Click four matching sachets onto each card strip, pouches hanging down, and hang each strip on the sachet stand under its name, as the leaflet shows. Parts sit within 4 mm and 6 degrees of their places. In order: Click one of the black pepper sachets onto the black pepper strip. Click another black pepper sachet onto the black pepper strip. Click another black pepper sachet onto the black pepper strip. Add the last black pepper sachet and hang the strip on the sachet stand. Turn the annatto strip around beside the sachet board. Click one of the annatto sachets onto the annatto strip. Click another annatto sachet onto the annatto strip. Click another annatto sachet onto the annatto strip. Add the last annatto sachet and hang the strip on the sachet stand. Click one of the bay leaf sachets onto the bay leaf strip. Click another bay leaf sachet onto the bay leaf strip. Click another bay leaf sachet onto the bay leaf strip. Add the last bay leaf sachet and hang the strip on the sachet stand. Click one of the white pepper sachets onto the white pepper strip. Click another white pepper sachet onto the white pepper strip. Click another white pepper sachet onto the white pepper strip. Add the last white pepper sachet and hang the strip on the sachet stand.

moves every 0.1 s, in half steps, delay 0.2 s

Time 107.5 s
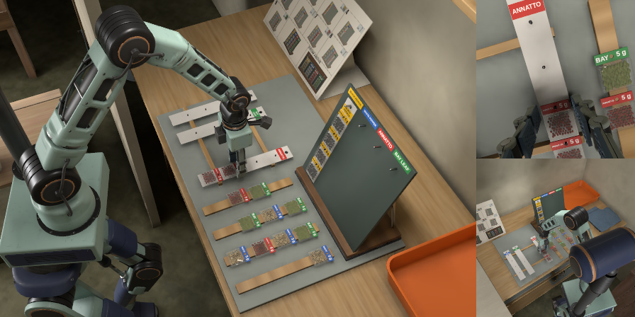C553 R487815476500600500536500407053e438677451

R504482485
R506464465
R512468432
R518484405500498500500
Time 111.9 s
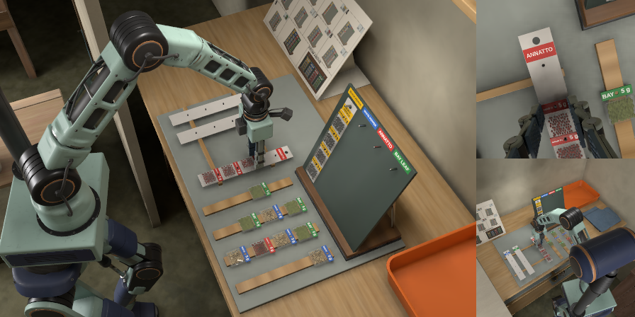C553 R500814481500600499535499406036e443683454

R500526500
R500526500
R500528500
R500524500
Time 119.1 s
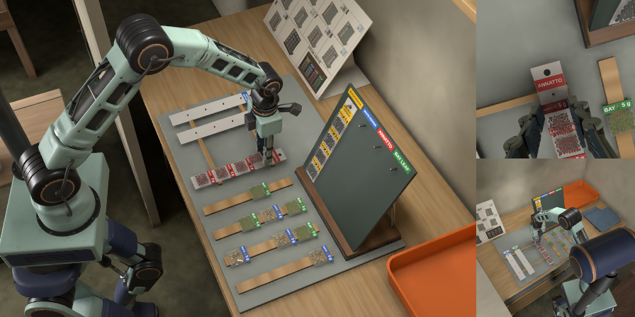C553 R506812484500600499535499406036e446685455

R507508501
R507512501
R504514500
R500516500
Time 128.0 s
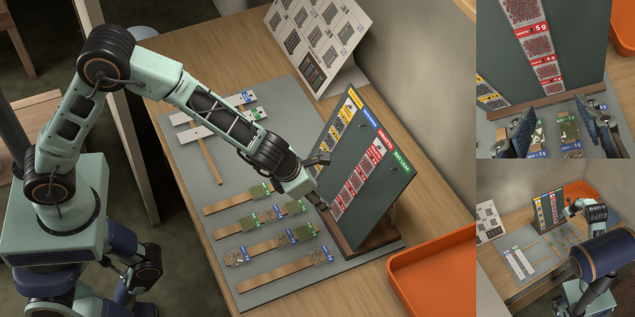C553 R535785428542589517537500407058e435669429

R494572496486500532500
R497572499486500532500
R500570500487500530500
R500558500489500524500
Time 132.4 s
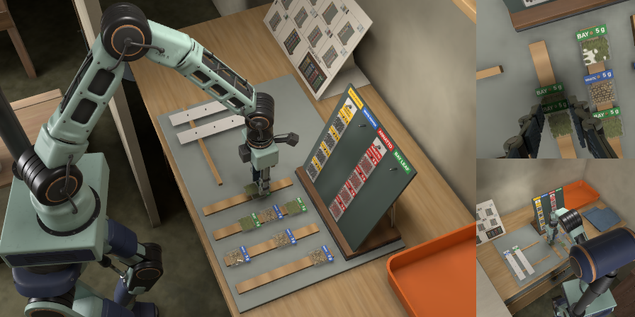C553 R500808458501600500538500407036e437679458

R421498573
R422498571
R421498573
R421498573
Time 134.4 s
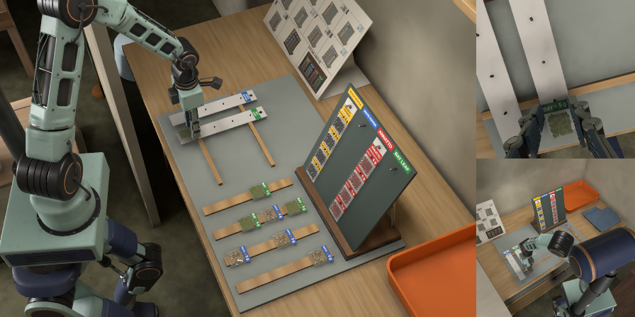C553 R455812509500600500538500407036e406677477

R503514501
R500518500
R500520500
R500528500
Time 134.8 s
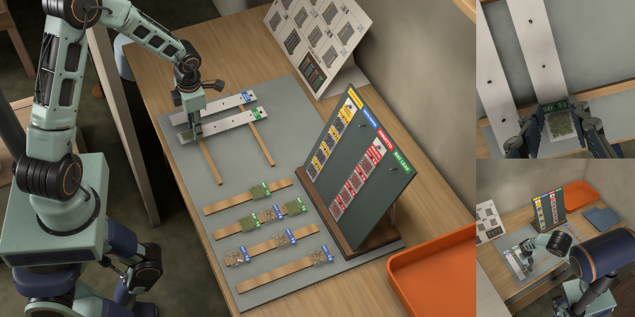C553 R457815509500600500538500407036e408678479

R500528500
R500524500
R500508500
R500492500
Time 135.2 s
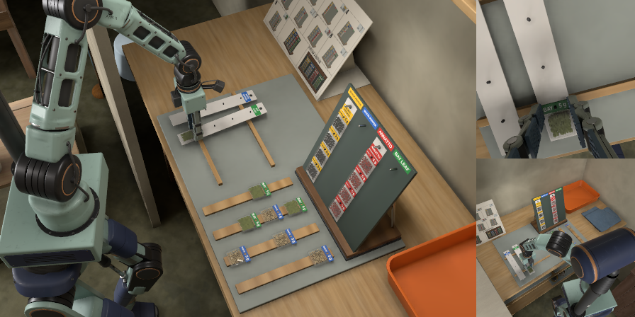C553 R457815509500600500538500407036e408679480

R500490500
R498492501
hold
hold
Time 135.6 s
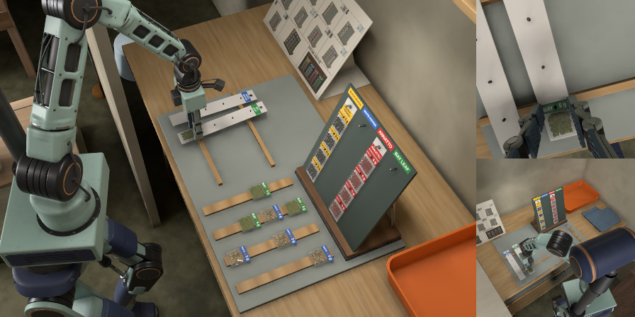C553 R457814509500600500538500407036e408678478

hold
R500504500
R500506500500500500521
R500506500
hold
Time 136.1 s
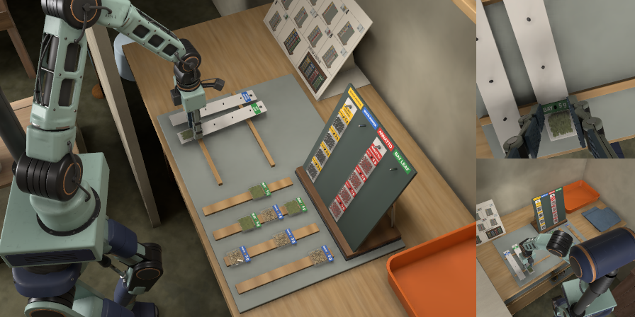C553 R456814509500600500538500407036e407678479

hold
hold
hold
R503496497
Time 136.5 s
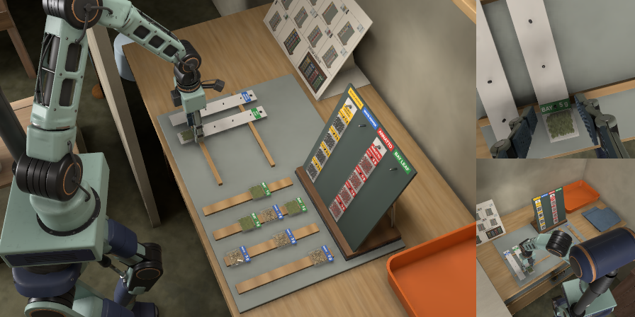C553 R456815509500600500538500407057e408678479

R512484488
R528474473
R550474450
R569482433
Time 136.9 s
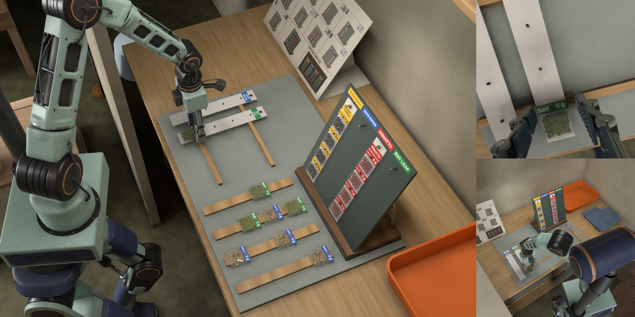C553 R458813508501600500538500407057e408678478

R579488425e542498475
R580492422
R578496423
R578498423
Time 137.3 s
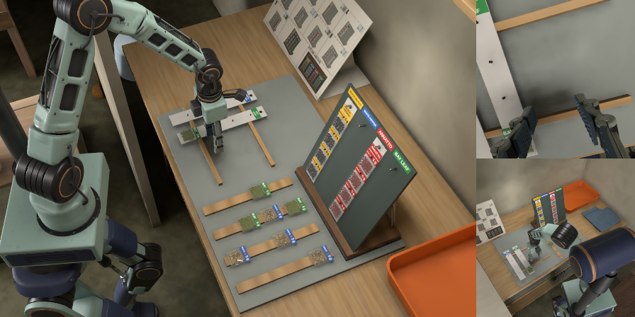C553 R473809492500600500538500407057e415675471

R578500423
R578502423500502500500
R576504424
R573506427
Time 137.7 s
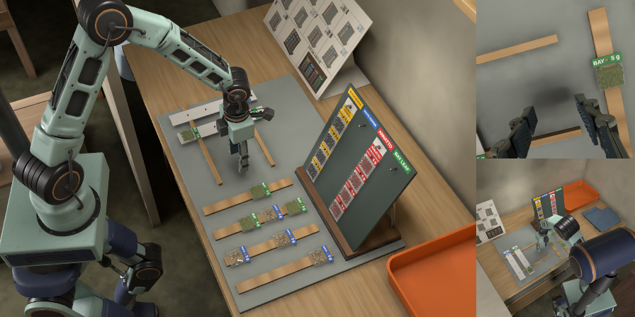C553 R490808475500600500538500407057e426677465

R559512440
R540514461e529520496
R518510481e512512503
hold
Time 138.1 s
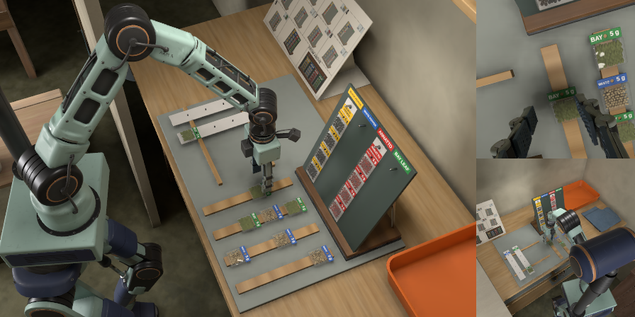C553 R504810460499600500537501407057e438681460

hold
hold
hold
hold
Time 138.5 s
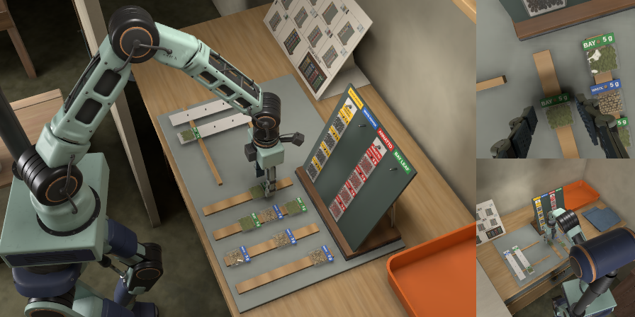C553 R505811459500600500537500407057e440683460

R501512502
R501524502500498500500
R502526499
R502520499
R500512500
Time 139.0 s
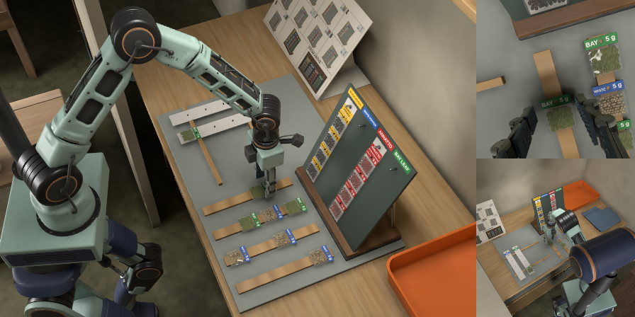C553 R505814459500600500538500407057e441684460

hold
hold
R500500500500500500474
hold
hold
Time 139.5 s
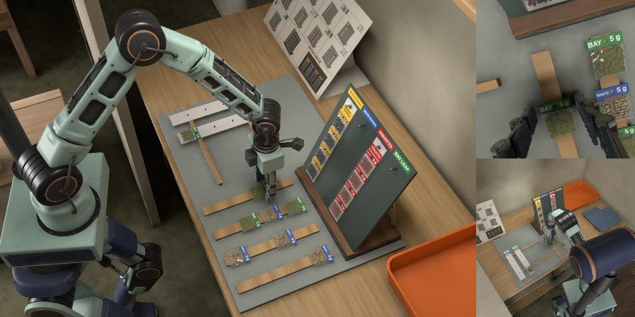C553 R506817459500600500538500407057e442686461

hold
hold
hold
R499498503
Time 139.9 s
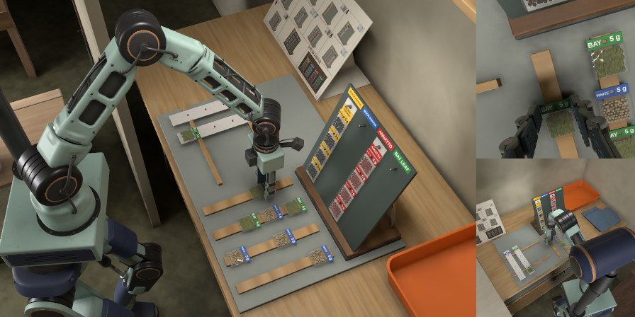C553 R506817459500600500538500407041e443686461

R490484511
R478470525
R459468551
R443476570
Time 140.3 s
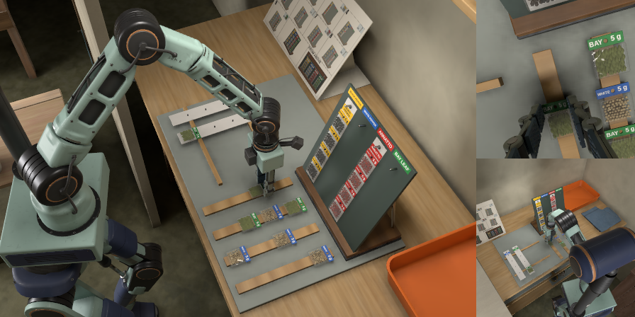C553 R505815460500600500538500407036e441685461

R433484581
R430488585
R432492584
R432494584e449494533
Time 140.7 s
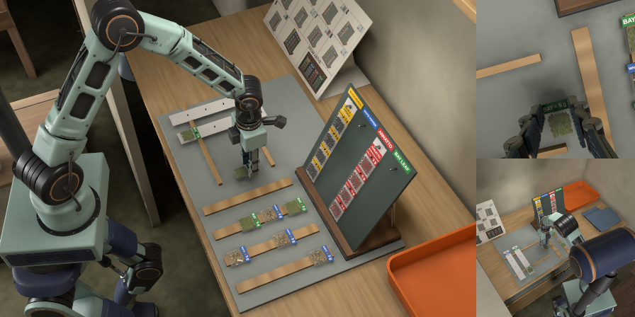C553 R494810474500600500538500407036e430679465

R432496586
R432500586
R435504582
R441506580
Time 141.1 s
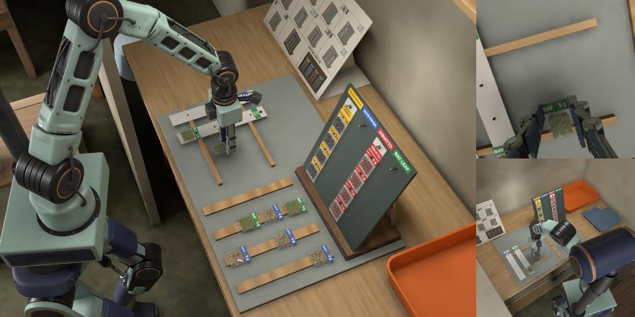C553 R479808493500600500538500407036e419677472

R457512567
R476518545
R492514521
hold
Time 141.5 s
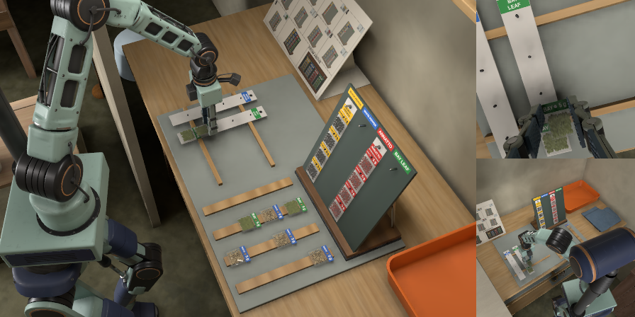C553 R467810510500600500538499407036e411679479

hold
hold
R511502506
R522506510
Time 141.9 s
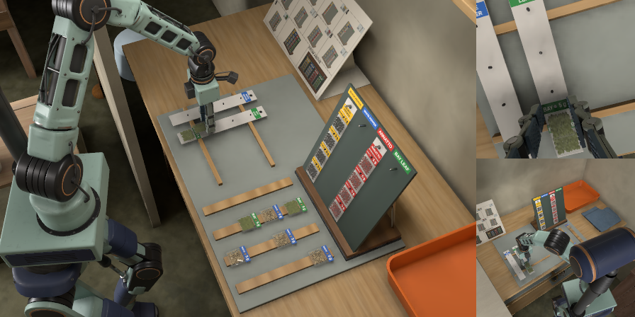C553 R466811513500600500538500407036e411681480

R520508507501500497500
R512506503
R505508502
R505512502
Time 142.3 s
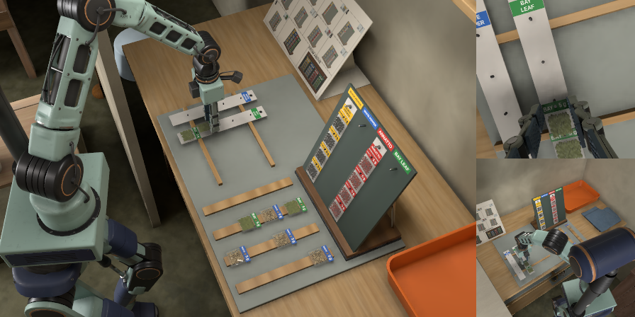C553 R469812514501600500538500407036e413682481

R505514502
R503516501
R500520500
R500528500
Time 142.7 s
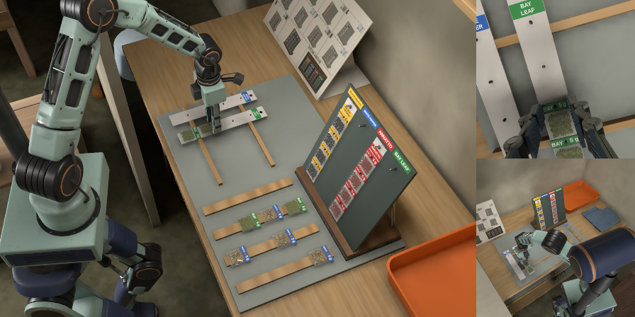C553 R470815515501600500538500407036e415684482

R500530500
R500526500
R500508500
R500492500
